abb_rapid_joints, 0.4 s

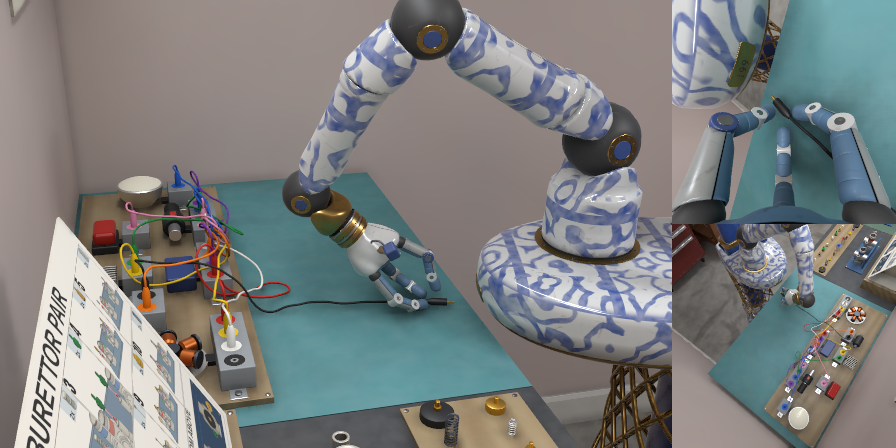R joints -20 52 -22 108 16 74 -13, 312 19 841, -75 0 -67, 67 -1 -75, 24, tips 0 -20 147, 17 10 147, -17 10 147. Torso joints 537. Base. Camera 407 1186 1476, 4 -91 -41, -100 -4 1
MoveAbsJ [-19.9,51.6,-21.9,107.6,16.3,74.0,-13.2], vmax, fine, tool0;
g_MoveTo 24.0;
Set_thumb [0.0,-20.1,146.9];
Set_index [17.4,9.9,146.9];
Set_middle [-17.4,9.7,146.7];
Set_torso [537.2];
Set_base [0.0,0.0,0.0];

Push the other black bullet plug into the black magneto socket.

MoveAbsJ [-19.9,54.9,-21.7,107.6,18.2,71.2,-14.2], vmax, fine, tool0;
g_MoveTo 25.1;
Set_thumb [0.0,-19.6,147.1];
Set_index [17.3,9.9,146.9];
Set_middle [-17.3,10.1,146.6];
